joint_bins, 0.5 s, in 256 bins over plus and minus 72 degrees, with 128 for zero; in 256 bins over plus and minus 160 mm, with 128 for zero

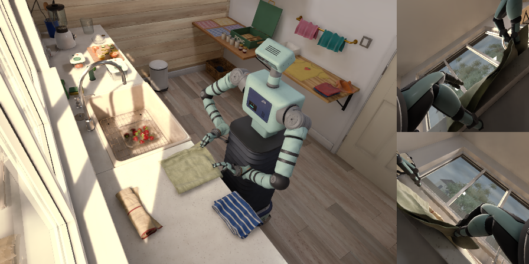R joints 23 46 -84 119 -49 -87 132, 360 -97 939, 82 21 -52, 51 13 85, 0, tips 13 34 106, 19 44 106, 6 43 107. L joints 37 34 -103 95 -46 -116 163, 377 80 910, 93 -26 -24, -23 7 -97, 79, tips 12 6 104, 18 -85 105, 3 -85 105. Torso joints 336. Base. Camera 998 826 2063, -40 -62 -67, -86 50 6

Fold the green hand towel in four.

128 128 128 128 128 128 128 0 128 128 128 128 128 128 128 128 128 129 130 128 133 128 128 125 218 129 125 129 128 130 128 128 129 128 128 128 128 128
